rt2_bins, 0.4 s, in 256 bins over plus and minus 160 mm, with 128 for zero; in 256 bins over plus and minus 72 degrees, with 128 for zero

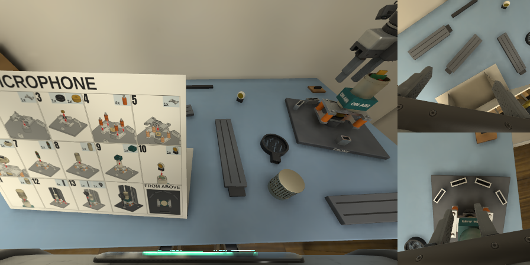R 514 -468 157, 15 -2 -99, 1 -100 2, 39. L 464 197 361, 19 -18 -97, -71 -70 0, 110. Base. Head 0 50. Camera 117 0 362, 64 0 -77, 0 -100 0

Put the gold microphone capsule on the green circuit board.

0 149 193 110 127 133 148 176 128 128 128 128 128 128 0 128 128 128 128 128
